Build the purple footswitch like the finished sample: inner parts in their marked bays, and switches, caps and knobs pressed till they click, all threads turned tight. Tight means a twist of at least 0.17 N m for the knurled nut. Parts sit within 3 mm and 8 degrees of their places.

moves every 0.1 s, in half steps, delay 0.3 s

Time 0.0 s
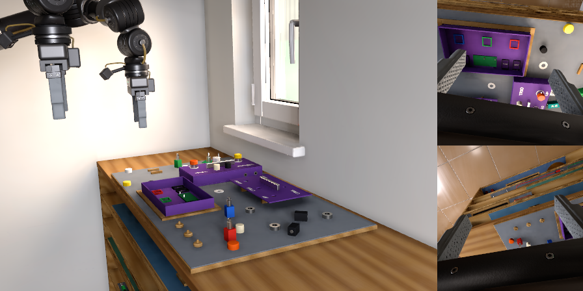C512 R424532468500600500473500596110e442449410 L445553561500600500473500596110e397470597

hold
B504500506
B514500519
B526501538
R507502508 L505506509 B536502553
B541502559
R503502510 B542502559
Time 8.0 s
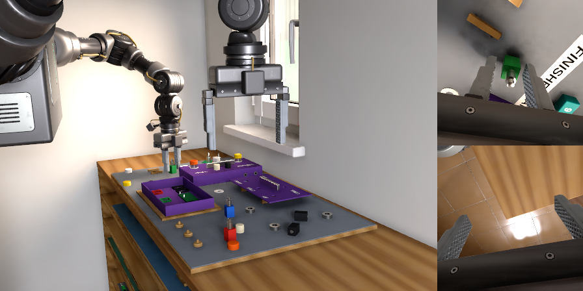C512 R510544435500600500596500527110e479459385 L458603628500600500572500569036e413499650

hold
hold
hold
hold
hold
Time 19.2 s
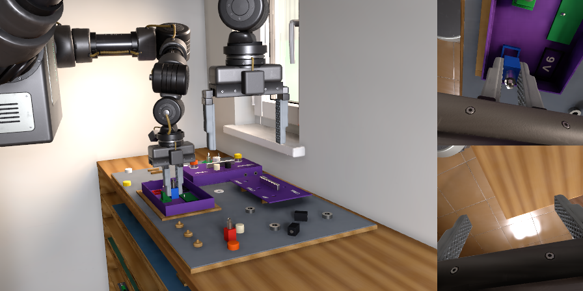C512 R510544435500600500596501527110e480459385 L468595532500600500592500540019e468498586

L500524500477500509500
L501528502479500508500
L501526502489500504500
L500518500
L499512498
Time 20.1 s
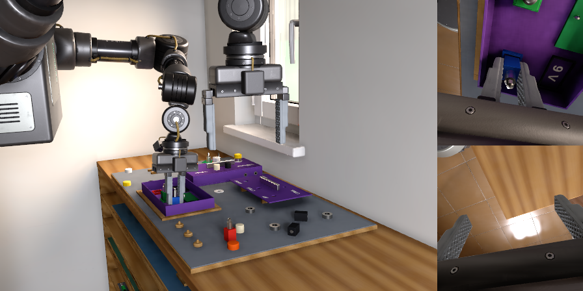C512 R510544435500600500596500527110e480459385 L469601532495599488591510540019e465506596

L499506498521500492500
hold
hold
hold
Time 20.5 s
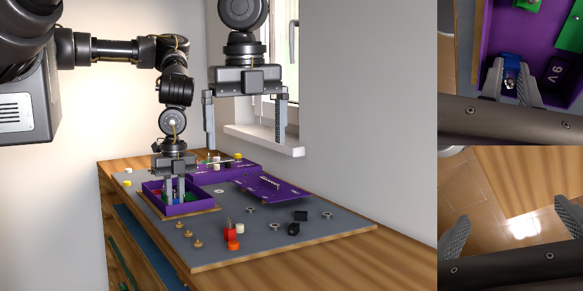C512 R510544436500600500596500527110e479459385 L468602533498600496591503540019e467506589

hold
L499508498
L499516498
L499520498
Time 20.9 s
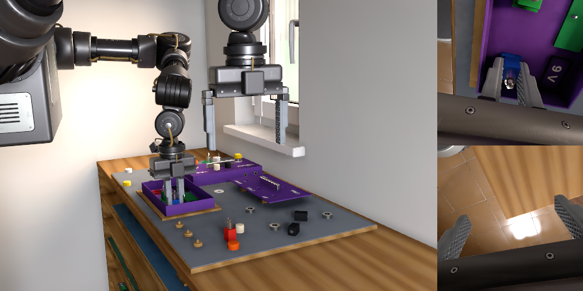C512 R510544436500600500596501527110e480459385 L469603533500600500591500540019e468505586

L499522498
L499524498
L499522498
L499510498
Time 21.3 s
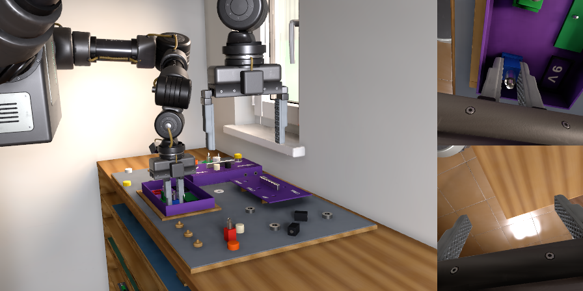C512 R510544435500600500596500527110e480459385 L468603532500600500591500540019e468506586

L499500498
L499498498
hold
hold
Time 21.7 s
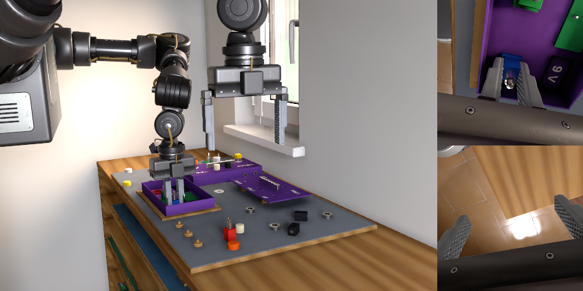C512 R510544435500600500596501527110e480459385 L469603532500600500591500540019e468506586

hold
hold
L500498500500500500510
L500498500500500500509
hold
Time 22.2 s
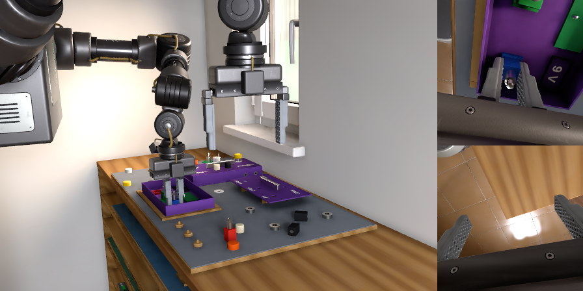C512 R510544435500600500596500527110e479459385 L468603532500600500592500540019e468506586

L500498500
hold
L500500500
hold
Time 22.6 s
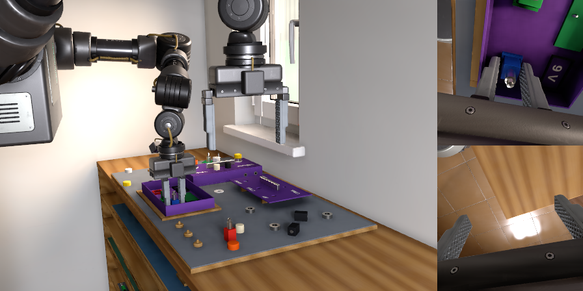C512 R510544435500600500596500527110e480459385 L468603532500600500592500540028e468506586

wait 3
L500484500
L501462502e501466502
L501432506e500438512
L500416521500496500500
L507434565500488500500
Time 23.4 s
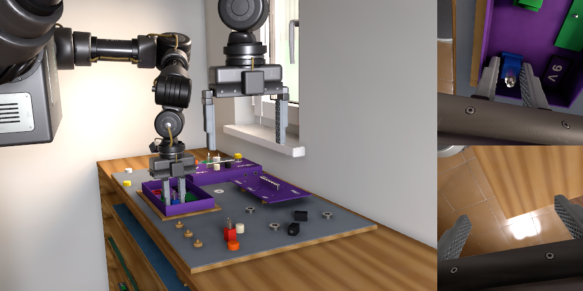C512 R510544435500600500596501527110e480459385 L469600532500600500592500540028e468502586

L517470610500480500505
L521494636498476501500
L521500640498476501500e439492618
L521500640500476500500e435488607
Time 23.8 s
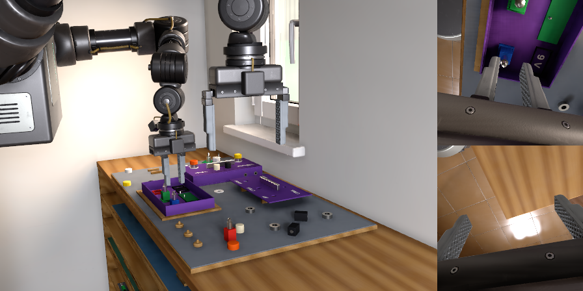C512 R510544435500600500596500527110e480459385 L469587538500600501590499544028e466493592

L522500638502476499500
L521500636502478499500
L522500638500478500500
L522500638500476500500
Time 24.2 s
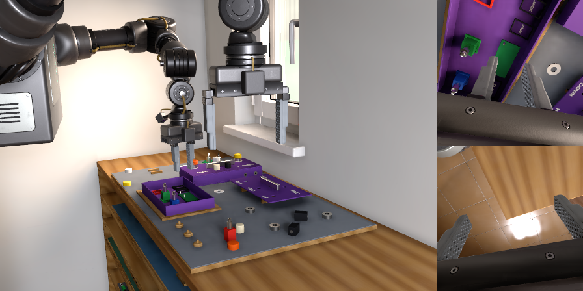C512 R511544436500600500596501527110e480459385 L474587566500600499581500558033e454491617

L520500639500476500500e440496553
L520500639503476501500e451494540
L523498639502476499500e460498530
L523500637502476499500
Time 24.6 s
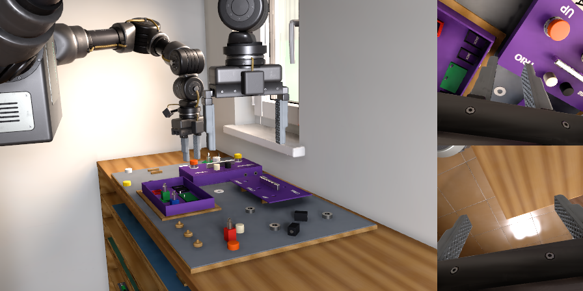C512 R510544436500600500596501527110e480459385 L478587598500600499569501572033e436491636

L522500638502476499500
L523500639500476500500
L522502638500476500500
L519506625502478499500
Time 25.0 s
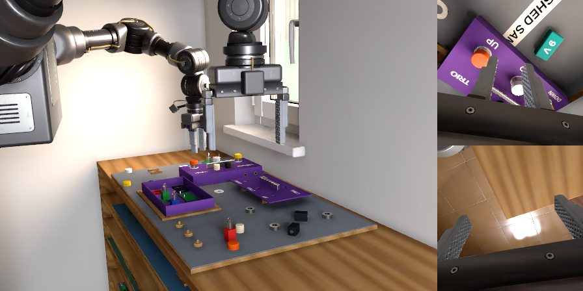C512 R510544435500600500596500527110e479459385 L483586627500600500556500583033e429491641

L518510607502482499500
L512518574503486501500
L509522539503492501500
L505516513502496499500
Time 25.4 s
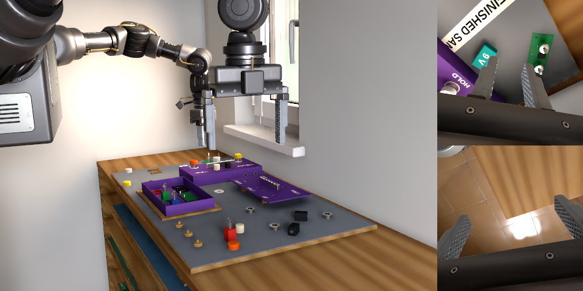C512 R510544436500600500596500527110e479459385 L486587651500600499543501590033e430494641

hold
hold
hold
hold
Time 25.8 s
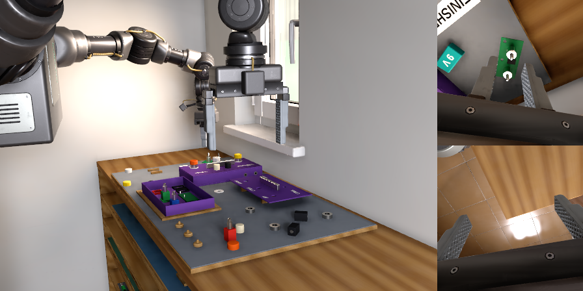C512 R511544436500600500596501527110e479459385 L487591662500600500536500593033e435498637

hold
L502514499
L503530501
L504544502
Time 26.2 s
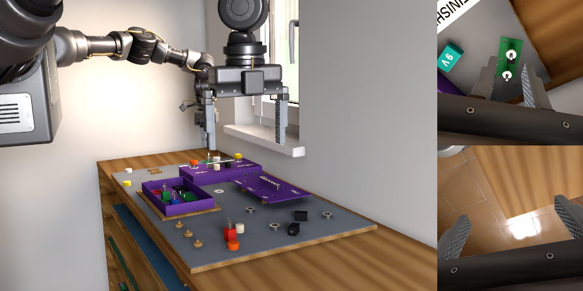C512 R510544435500600500596500527110e479459385 L488591662500600500536500593033e435498637

L502548503
L501548502
L500540500
L500526500
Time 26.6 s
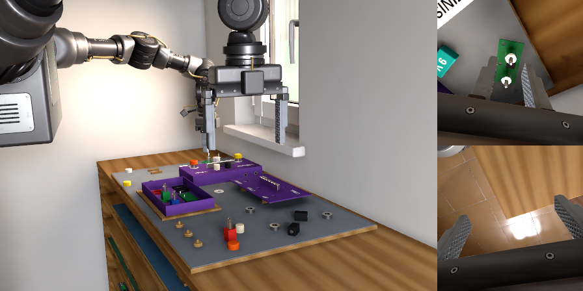C512 R510544435500600500596500527110e479459385 L488597662500600500536500593033e437502636

L500514500
L500508500
L500502500
hold
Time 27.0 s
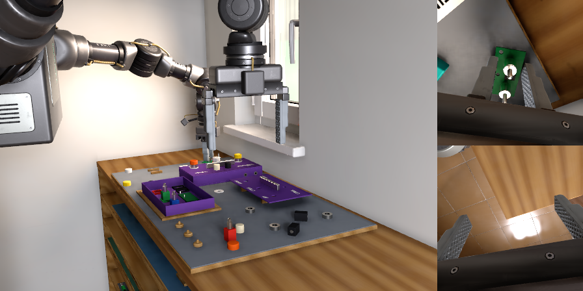C512 R510544435500600500596500527110e479459385 L488604662500600500536500593033e438508634

L500498500501500502467
hold
hold
hold
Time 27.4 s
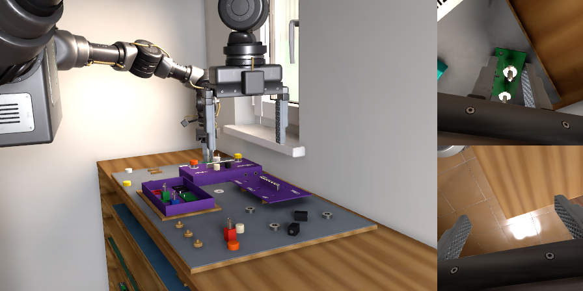C512 R510544435500600500596500527110e479459385 L488605662500600500536500593033e439509634

hold
hold
hold
hold
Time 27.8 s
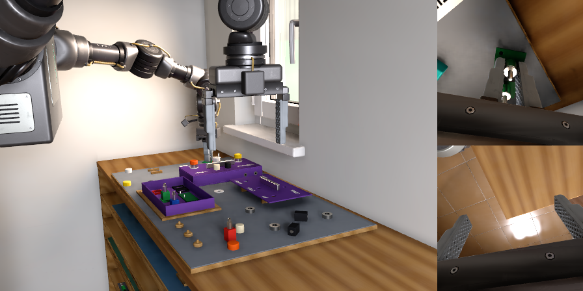C512 R510544435500600500596500527110e479459385 L488605662499600500536500593015e439509633

L500486500
L499470498
L496442486499508498500
L493424467500516500500
L490424434500522500500
L485442402498526501500
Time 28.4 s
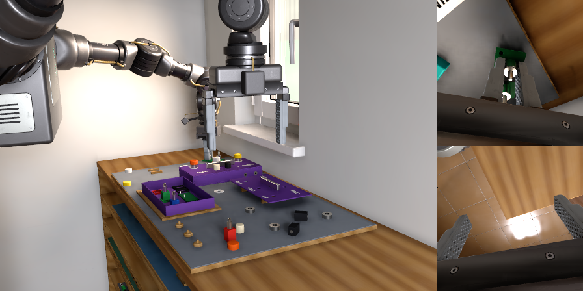C512 R510544436500600500596501527110e479459385 L488602662500600500536500593015e438507634

L483468383498528501500
L484488376498528501500e491480505
L482500372498526501500e506490494
L481502370498526501500e515492489
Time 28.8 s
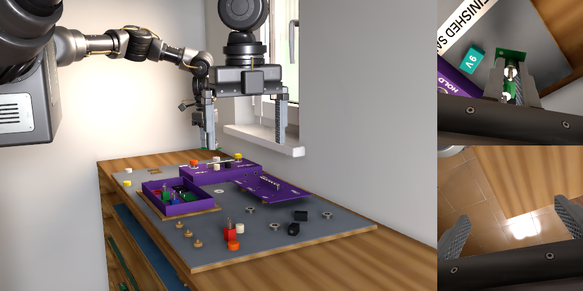C512 R510544435500600500596501527110e479459385 L486588650500600501549499587015e431495641

L479502371498526501500e524498482
L481500370498528501500e535498473
L481502370498528501500e543500466
L482500372500526500500
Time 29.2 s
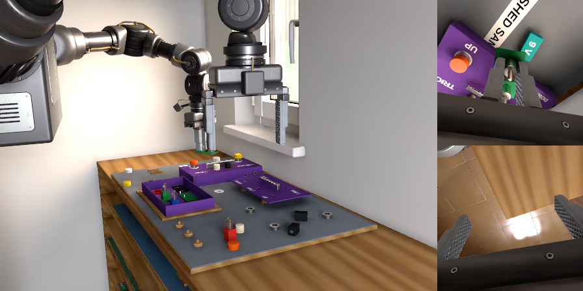C512 R510544436499600500596501527110e480459385 L483587624500600501565499576015e430492640

L481502370500526500500
L482500372498528501500
L483502374498528501500
L482506377498526501500e561506426
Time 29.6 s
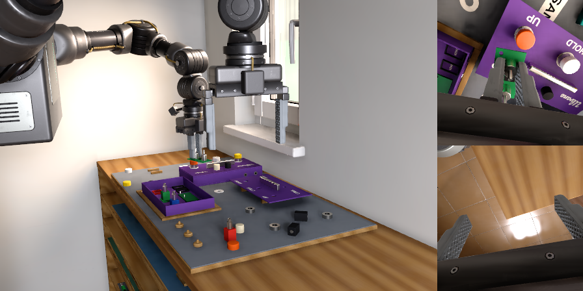C512 R510544436500600500596501527110e480459385 L480587598500600501578499562015e439492634

L483524394500524500500e557512426
L487538417500520500500e545526437
L494542453500514500500
L496536481
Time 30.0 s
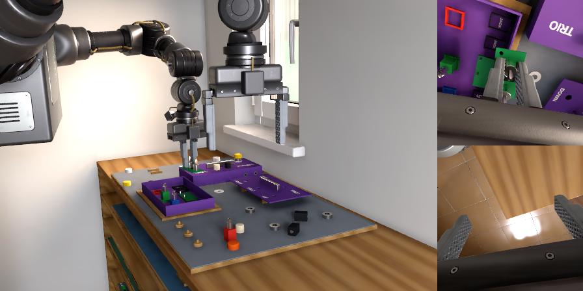C512 R510544435500600500596500527110e480459385 L476587572500600500589500546015e451494621

L501518497
hold
hold
L500498500500502500500
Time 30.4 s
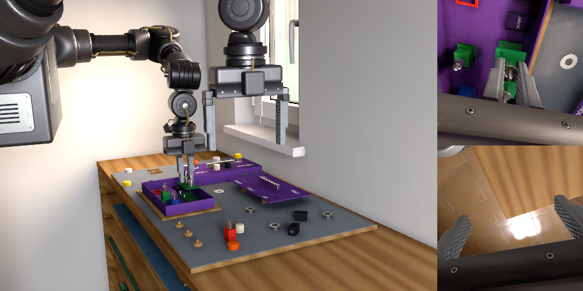C512 R511544435500600500596501527110e479459385 L475595560500600501593500536015e458499611

hold
hold
hold
L498512501
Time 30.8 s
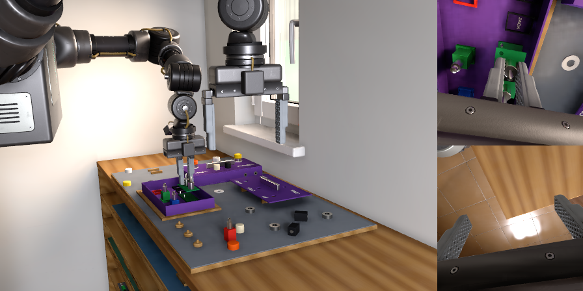C512 R510544435500600500596500527110e479459385 L475596560500600501593500536015e458500611

L498522501
L498526501
L500520500
L500516500
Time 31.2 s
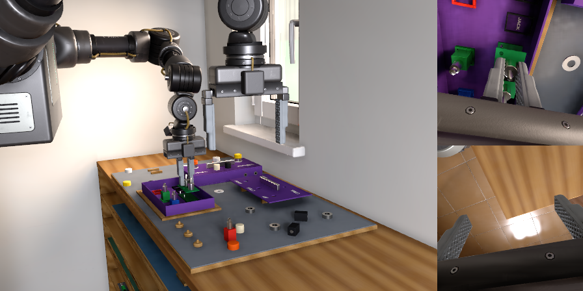C512 R510544435500600500596500527110e479459385 L474598560500600501594500535015e458502611

L500512500
L500510500
L500510500
hold
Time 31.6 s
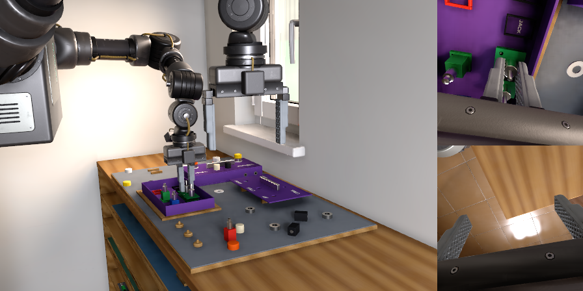C512 R510544435500600500596501527110e480459385 L475601560500600501594500535015e458504611

L498502501
hold
hold
L500500500
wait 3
L500500500500500500510
L500500500500500500508
hold
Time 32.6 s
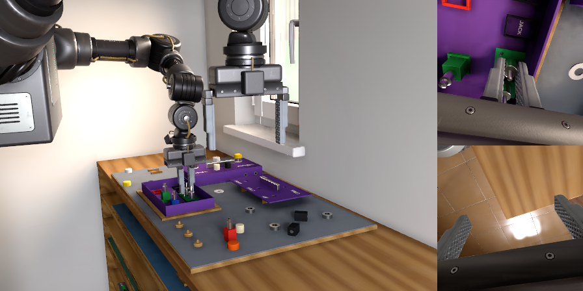C512 R510544435500600500596501527110e479459385 L474603560500600501594500535015e458505610

hold
hold
hold
hold
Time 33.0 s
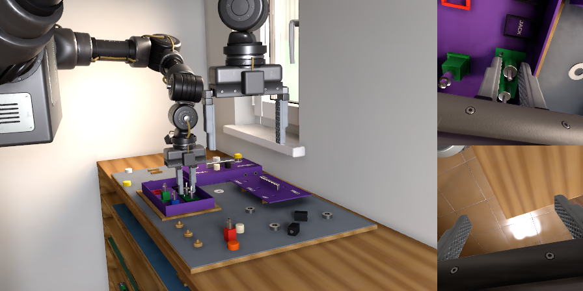C512 R510544435500600500596501527110e479459385 L475603560500600501594500535023e458505610

hold
L500484500
L499466503
L502442515500496500500
L505428536500494500500
L513444575500490500500
L519474614498488501519
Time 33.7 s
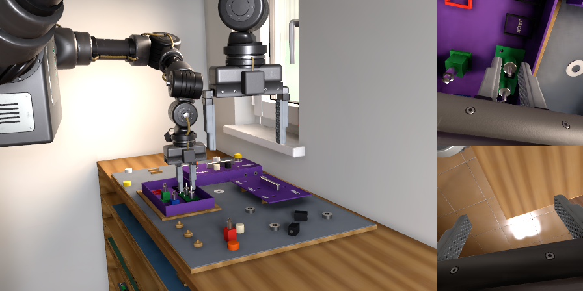C512 R510544435500600500596501527110e479459385 L475600560500600501594500535023e458503611

L523494637498484501500e435486579
L523500639500484500500e438486568
L524500638502484499500
L523500637502486499500
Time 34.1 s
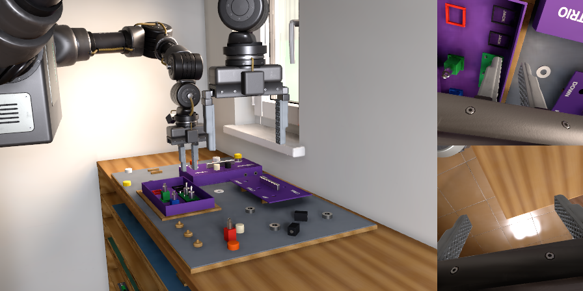C512 R510544435500600500596500527110e479459385 L477589574500600500591500541023e450495622

L525500636500484500500
L525500636500484500500
L522502626502486499500
L518504612502488499500e487500510
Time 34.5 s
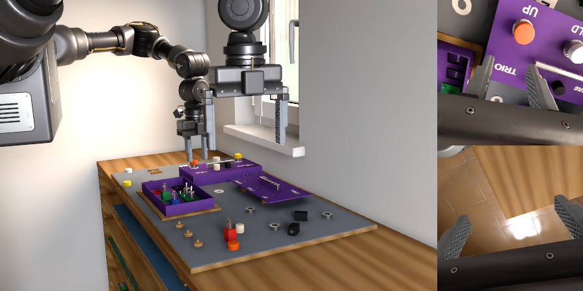C512 R510544435500600500596500527110e480459385 L482589603500600500586500551042e438493635

L515508579502490499500
L510510545
L504510519
hold
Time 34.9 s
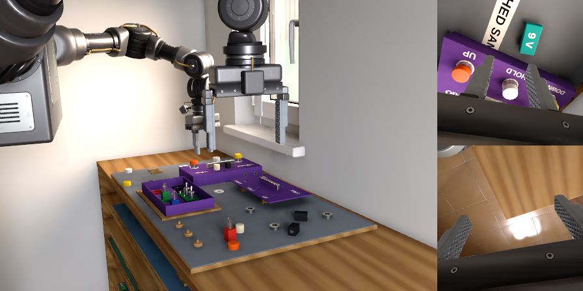C512 R510544436500600500596500527110e480459385 L486589629500600500580501560042e432494640

hold
hold
L500512500500498500500
L502526499
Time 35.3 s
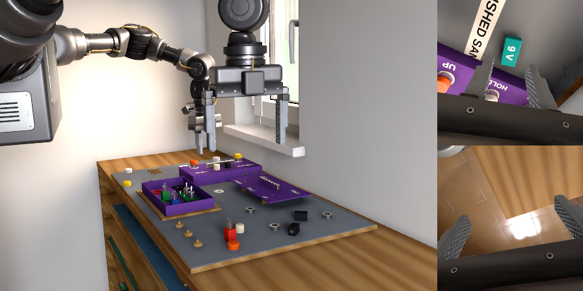C512 R510544435500600500596501527110e480459385 L487591635500600500579500561042e432495639

L500542500500498500500
L500546500
L500544500
L500538500
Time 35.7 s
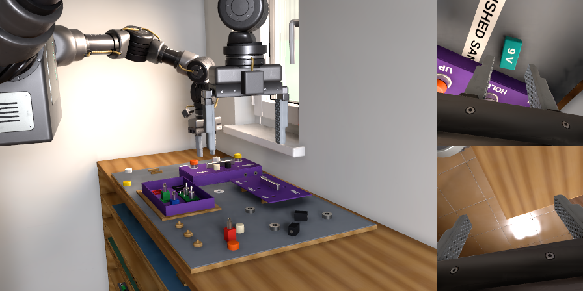C512 R510544435500600500596500527110e480459385 L487594635500600500578500562042e433497639

L500526500
L500514500
L500506500
L500502500
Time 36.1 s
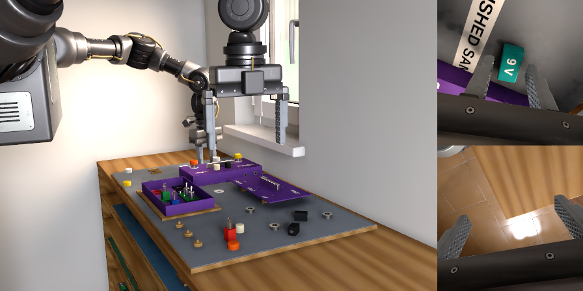C512 R510544435500600500596500527110e480459385 L487604635500600500578500562042e434503638

hold
L500498500500500500460
L500500500500500500460
L500500500500500500460
L500500500500500500460
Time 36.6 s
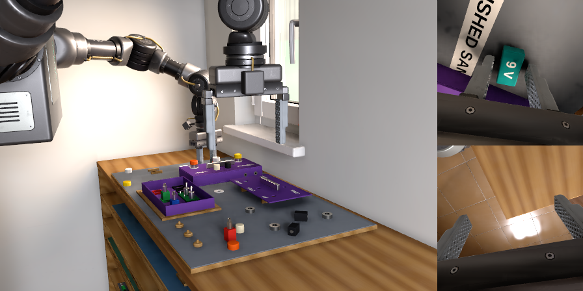C512 R510544435500600500596500527110e480459385 L487604635500600500578500562042e434504638

hold
hold
hold
hold
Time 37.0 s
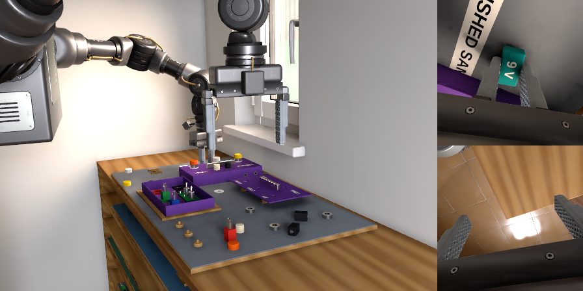C512 R510544435500600500596501527110e480459385 L487605635500600500578500562025e435504638

L498484501
L499462498
L500428496e490452510
L500406484500502500500e489436509
L497420442500506500500
L495450395498508501500
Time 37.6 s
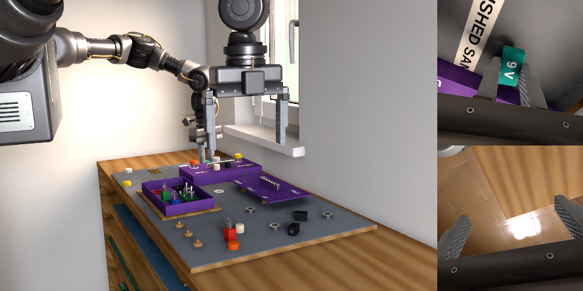C512 R510544436500600500596501527110e480459385 L487600635500600500578500562025e434502638

L493480368499510503500
L496494357498510501500
L494502358500510500500e550498455
L494500358500510500500e557498446
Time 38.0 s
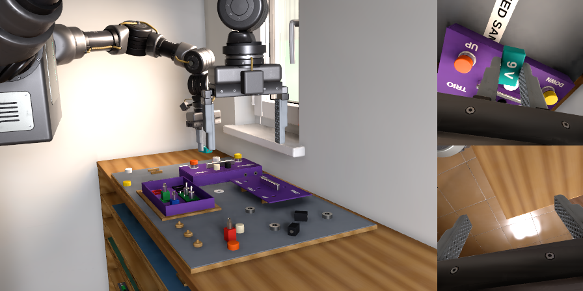C512 R510544435500600500596500527110e480459385 L487586621501600500581500559025e433492639

L493498359500510500500e561500437
L494500358498510501500e564504426
L494500358498512501500e566488414
L494500361498512501500e565482400
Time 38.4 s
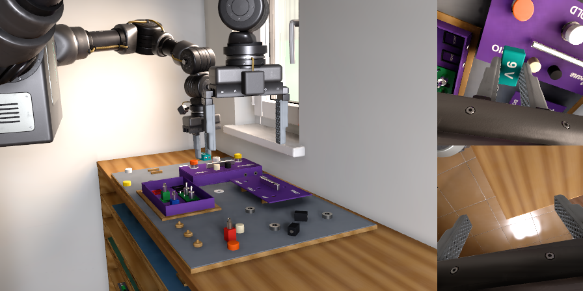C512 R510544435500600500596501527110e480459385 L486585592500600501585499553025e443492630

L494500361500510500500
L492506362500510500500
L495524378500510500500
L495542404498508501500
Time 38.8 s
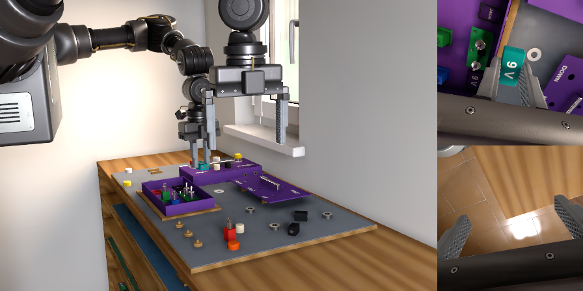C512 R511544435500600500596501527110e480459385 L485586563500600500589500547025e456490613

L498548444497504499500
L499538478499502498500
L500522496499502498500
hold
